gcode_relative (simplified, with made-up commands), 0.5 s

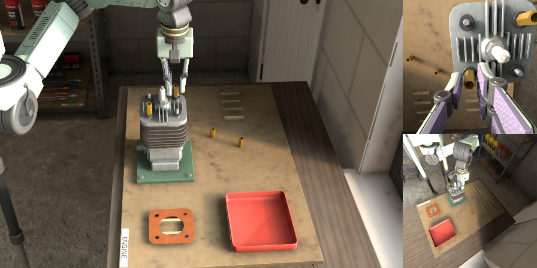R 626 73 238, 0 -1 -100, -100 6 0, 19. Base. Camera 593 -1036 1005, 7 76 -64, 100 -7 2

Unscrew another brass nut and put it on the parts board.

G91 G1 X0.0 Y0.0 Z0.0 A0.4 B-0.4 C-62.2 S19.0
